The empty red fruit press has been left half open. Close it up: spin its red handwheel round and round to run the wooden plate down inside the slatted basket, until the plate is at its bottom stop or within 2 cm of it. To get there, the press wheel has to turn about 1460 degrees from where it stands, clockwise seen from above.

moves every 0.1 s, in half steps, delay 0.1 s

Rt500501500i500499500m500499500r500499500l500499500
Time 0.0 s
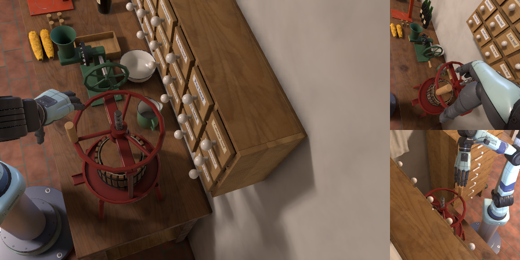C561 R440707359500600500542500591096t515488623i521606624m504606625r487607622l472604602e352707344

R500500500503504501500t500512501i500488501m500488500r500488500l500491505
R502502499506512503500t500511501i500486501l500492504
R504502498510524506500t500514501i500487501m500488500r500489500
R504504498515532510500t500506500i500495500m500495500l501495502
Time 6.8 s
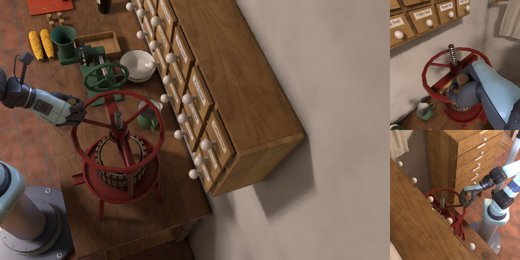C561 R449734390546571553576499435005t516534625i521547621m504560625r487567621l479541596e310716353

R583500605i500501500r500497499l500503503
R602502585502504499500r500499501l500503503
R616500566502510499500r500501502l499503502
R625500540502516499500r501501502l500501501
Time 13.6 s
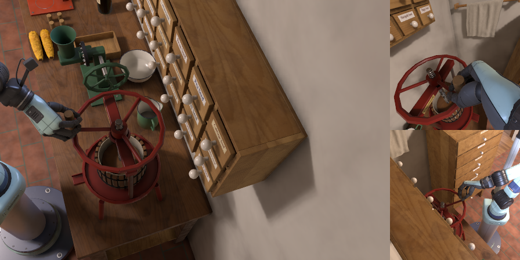C561 R448734375563571532546500411005t516533625i521548622m504560625r487566621l479542598e310716357

Ri500500499
Ri499497499
R500500504500498500500
R499500528500490500500
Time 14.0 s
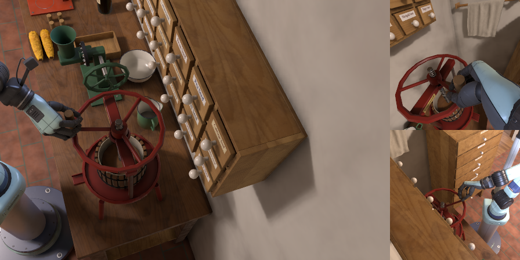C561 R448734375563571533546500411006t516533625i521548622m504560625r487566621l479542598e310716357

R500500557500480500500
R509500591500470500500r501499500
R524500610500466500500i500499499r501497500
R549500617500468500500r501496500
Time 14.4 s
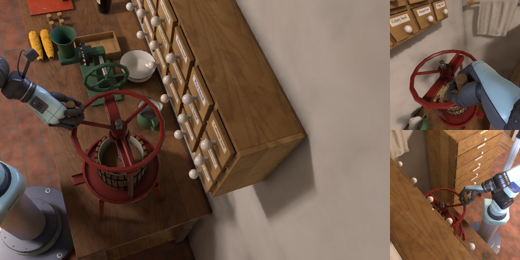C561 R449734386558571540557500418005t516533625i520548622m504560625r488568622l479542598e311715355

R569500613500472500500r501495500
R593500595500480500500r500496499
R611498576r499499499l501506504
R625500552r499503499l500508506
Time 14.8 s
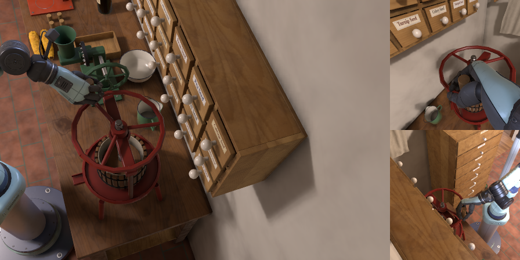C561 R461734406550571549569500428005t516533625i520547621m504560625r488563622l478540596e326709356

R630500533501502497500r498506500l499508505
R633500504501510497500r498507500
R631500485501514497500r500502501l501500499
R625500458502518499500r501498500l503495496
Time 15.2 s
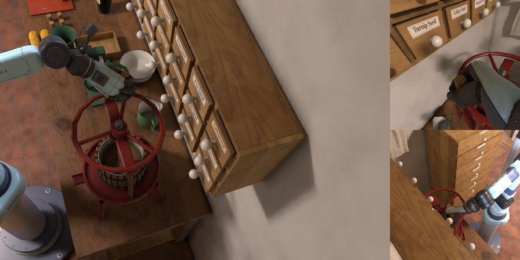C561 R485734411552571548568500426005t516533625i520547621m504560625r486570621l476547601e349705362

R616500438502522499500l504492494
R600500417500524500500l504493494
R585500402499526498500l504494494
R565500386499526498500t499502499l501499500
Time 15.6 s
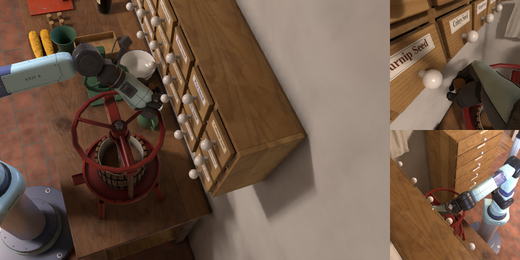C561 R505734399557571541557500418006t517532625i520547621m504560625r487567621l480538594e367706365

R547500378499528498500t499504499l499503503
R522500371500528500500t499505498l498504504
R504500370500528500500l499503503
R476500369500528500500t498503499
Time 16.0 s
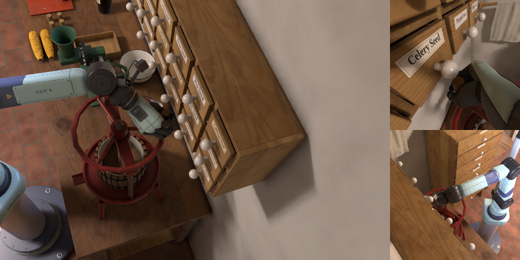C561 R513734377564571530543500410004t517535624i520547621m504560625r487567621l480540596e373707366

R456500376500526500500t498502500
R431498387500526500500t498500501
R415500401500524500500t499501501
R395500418500522500500t499500501
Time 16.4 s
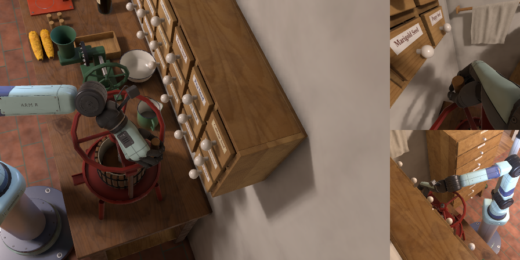C561 R505734354568571519527500404004t515534625i520547621m504560625r487567621l480541598e367705364

R385500436500518500500t499499501
R373500461500512500500t499497500
R369500483500508500500t499496500i500500501e377510502
R367500512500502500500t500497499i500498500m500498499
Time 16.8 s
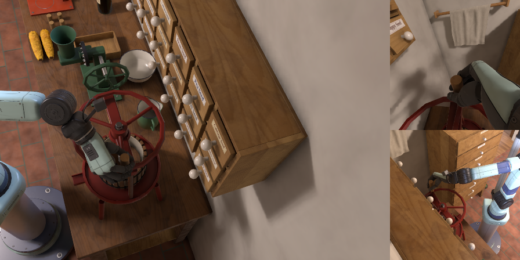C561 R484734343570570512517500401008t515532626i521549622m504561626r487567621l480541598e348705362

R372500537498496501500t501501499i500496499
R381500561499488503500t502503499i500494498m500496499
R395500579499480503500i500494497m500498500
R412500597501472502500t501502500m500500501
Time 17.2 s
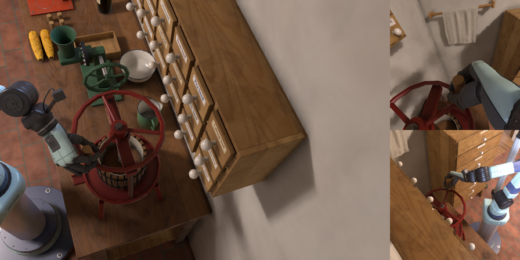C561 R461734350570570514520500402005t516532625i521546621m504558625r487567621l480541598e325709363

R429498608500464500500i499499498m500502500
R449500619501458502500i499502499
R468500625501456502500i499504501m500501500
R492500630501456502500i499505502
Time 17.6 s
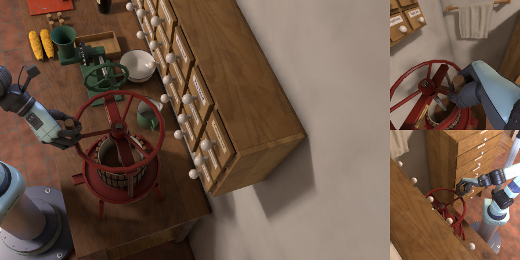C561 R449734370565571529541500409005t516533625i520546620m504559625r487567621l480541598e311715358

R512500628500456500500i500504503r500499500
R536500624500460500500i501501502r501498501
R558498617500466500500i501498500r501496501
R581500606500476500500i500497499r501494500l500501500
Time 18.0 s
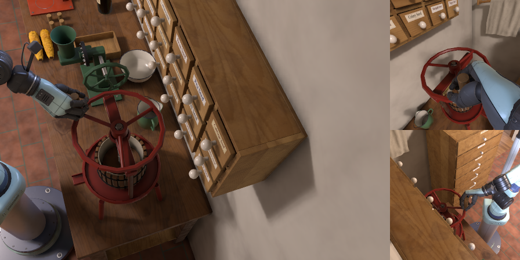C561 R451734394554571545564500423007t516534625i520551623m504560625r488568622l479540597e315714353

R599500589502484499500r500498499l500504502
R618500565i500499499r500501499l500507503
R628500546502500499500i500499499r499504499l499506503
R632500520500506500500r499504499l499506503
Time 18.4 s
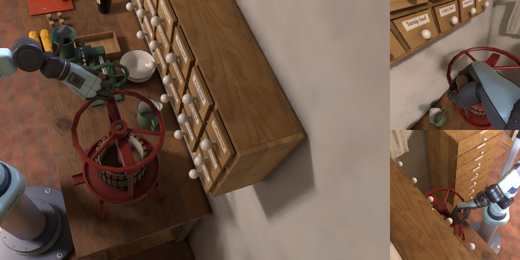C561 R469734410550571550570500429005t516534625i520548622m504560625r488565621l477543598e334707357

R633500497499512498500r499502500l500503502
R629500472501516497500r500500501l502499500
R622500453501520497500r500499501l504495498
R610500430502522499500l503495498
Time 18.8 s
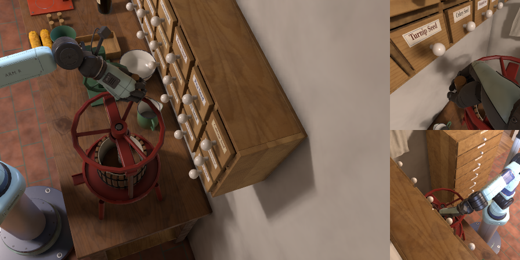C561 R493734408554571546565500424005t516534625i520547621m504560625r487568622l477545599e357705364

R597500412500524500500l503494497
R579500395500526500500l503495497
R560500382499528498500t500502499l501499499
R535500373499528498500t500503499l499503501
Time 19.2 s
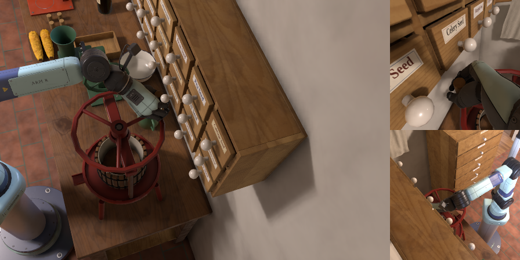C561 R510734392560571537553500415006t517533625i520547621m504560625r487567622l481537596e371706366

R514500369499528498500t499504499
R491500368500528500500l499503501
R471500372500528500500
R446498381500526500500t499501500
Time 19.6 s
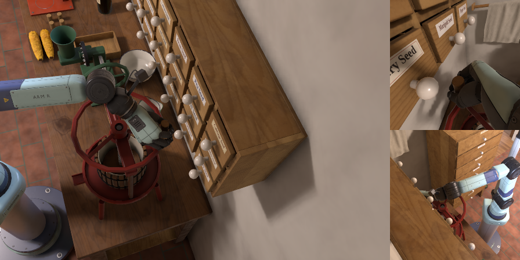C561 R512734368566571526537500407004t516535624i520548621m504560625r487567622l479541597e372706366

R427500392500524500500t498500501
R405500406500522500500t498498501
R391500423500520500500t498498501
R379498446500516500500t499498501
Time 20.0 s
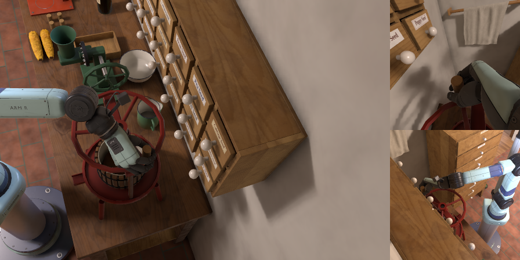C561 R498734349569571516523500403006t515533625i520548621m504560625r487567622l479542597e361705364

R373500469500512500500t499498500
R368500497t500500499i500497499e375514498
R368500522t500502498i500494498m500497499
R375500546499492503500t502503498i500492497m500497498
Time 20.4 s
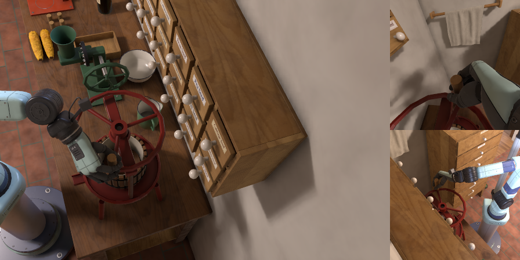C561 R475734343570570511516500401009t515531625i520549622m504561626r487567622l479542597e340706362

R386500567499484503500t502502499i500492496m500497498
R402500586501476502500m499500500
R419500597500470500500i500499499m500501501
R443500595501468502500t501501500i500503501m500502501
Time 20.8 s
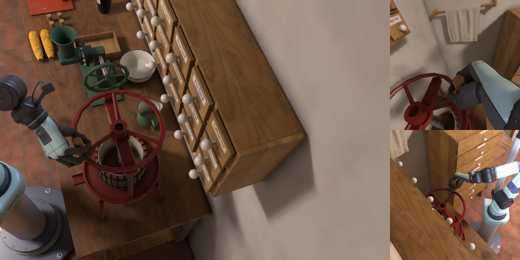C561 R455734356569570518526500403003t516532624i521543619m504558624r487567622l479542597e319711360

R465500581501472502500i500507503
R483500553501482502500i500509503
Ri499505502
Ri499499500r501499499
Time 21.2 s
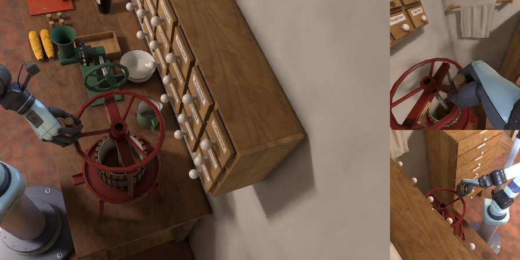C561 R449734370565571529540500409007t517533624i521551622m504560625r487567622l479542597e311715356

Ri499496499
Rr501497499
R500498500t498494500i501515503m500506500r500499500l494519511
R500494500t498483500i501530503m500516500r499510500l493532513
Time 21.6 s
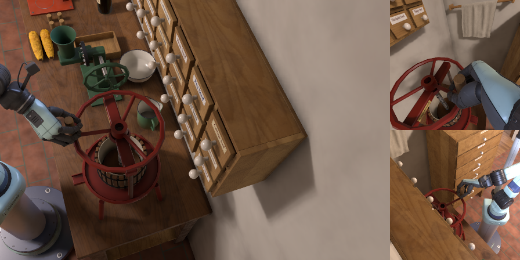C561 R449734370564571529541500409006t517533624i520549622m504560625r488567621l479542598e311715356

R500484500t499477500i501534502m500521500r499520500l493538510
R500464500i500522500m500517500r500517500l498528502
R500442500i500509500m500510500
R499420498r500502500l501506499
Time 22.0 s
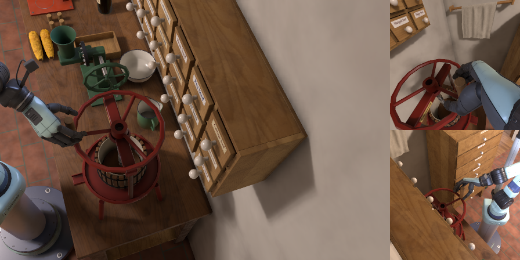C561 R449730370564571529541500409056t515511624i521584625m504582625r487585622l472584610e311715355

R496404497
R484398491
R470404487
R454422480
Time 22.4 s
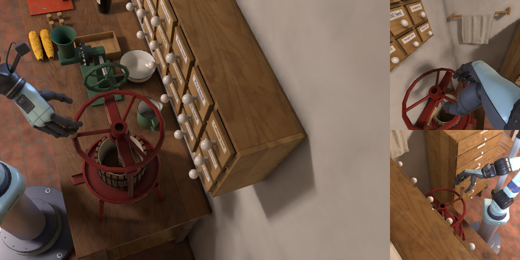C561 R447713369564571529541500409060t515509624i521585625m504584625r487585622l472587610e315713355

R449444478
R461468483
hold
hold
